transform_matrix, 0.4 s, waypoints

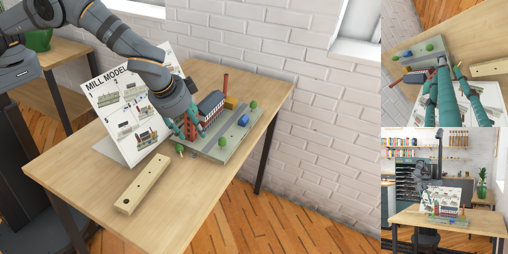R 717 271 133, 13 43 -89, 42 -84 -35, 61. Base. Camera 1066 -281 650, -43 66 -61, 84 54 0
matrix: 0.899 0.418 0.134 0.717 0.326 -0.840 0.434 0.271 0.294 -0.346 -0.891 0.133; gripper: 0.061
base: 0.000 0.000 0.000

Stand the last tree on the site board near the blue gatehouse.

matrix: 0.928 0.367 0.065 0.645 0.310 -0.857 0.411 0.268 0.207 -0.362 -0.909 0.073
